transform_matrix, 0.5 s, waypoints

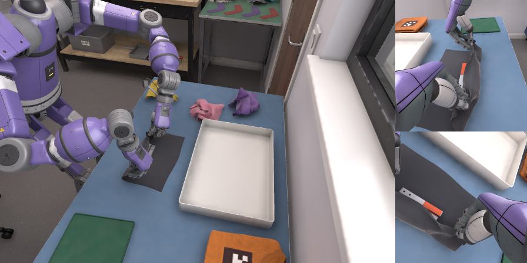R 467 -232 55, -48 0 -88, 88 0 -48, 0, tips 14 46 122, 22 55 126, 3 54 126, -13 47 122. L 461 -46 54, -43 -3 -90, -46 87 19, 0, tips 15 -38 127, 21 -52 126, 4 -50 127, -13 -47 122. Base. Camera 790 -712 762, -15 71 -69, 97 24 3
right matrix: 0.004 0.876 -0.481 0.467 1.000 -0.004 0.002 -0.232 0.000 -0.481 -0.876 0.055; gripper: 0.000; thumb: 0.014 0.046 0.122; index: 0.022 0.055 0.126; middle: 0.003 0.054 0.126; ring: -0.013 0.047 0.122
left matrix: -0.774 -0.463 -0.432 0.461 -0.500 0.865 -0.031 -0.046 0.388 0.192 -0.901 0.054; gripper: 0.000; thumb: 0.015 -0.038 0.127; index: 0.021 -0.052 0.126; middle: 0.004 -0.050 0.127; ring: -0.013 -0.047 0.122
base: 0.000 0.000 0.000

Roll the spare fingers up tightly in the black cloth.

right matrix: 0.004 0.907 -0.421 0.463 1.000 -0.006 -0.002 -0.231 -0.004 -0.421 -0.907 0.067; thumb: 0.016 0.055 0.119; index: 0.020 0.043 0.122; middle: 0.004 0.048 0.123
left matrix: -0.801 -0.475 -0.364 0.459 -0.500 0.865 -0.029 -0.047 0.329 0.159 -0.931 0.065; thumb: 0.020 -0.085 0.102; index: 0.018 -0.025 0.113; middle: 0.005 -0.035 0.119
